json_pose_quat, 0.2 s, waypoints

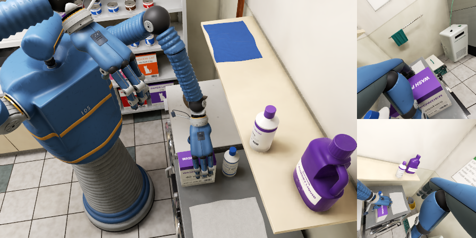R 509 7 1633, 0 0 -100, 100 0 0, 154, tips 26 -17 196, 37 167 199, 7 168 200, -22 168 194. L 677 195 1035, 0 0 -100, -71 71 0, 137, tips 27 7 198, 37 -156 200, 7 -156 200, -22 -158 194. Camera 1086 -393 2253, -42 48 -77, 80 60 -5
{"right": {"position": [0.509, 0.007, 1.633], "rotation": [0.000, -0.707, -0.707, 0.001], "gripper": 0.154, "thumb": [0.026, -0.017, 0.196], "index": [0.037, 0.167, 0.199], "middle": [0.007, 0.168, 0.200], "ring": [-0.022, 0.168, 0.194]}, "left": {"position": [0.677, 0.195, 1.035], "rotation": [0.002, 0.383, -0.924, -0.001], "gripper": 0.137, "thumb": [0.027, 0.007, 0.198], "index": [0.037, -0.156, 0.200], "middle": [0.007, -0.156, 0.200], "ring": [-0.022, -0.158, 0.194]}}

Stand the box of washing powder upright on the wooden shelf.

{"left": {"position": [0.677, 0.195, 1.026], "rotation": [0.000, 0.383, -0.924, 0.001], "ring": [-0.022, -0.157, 0.194]}}
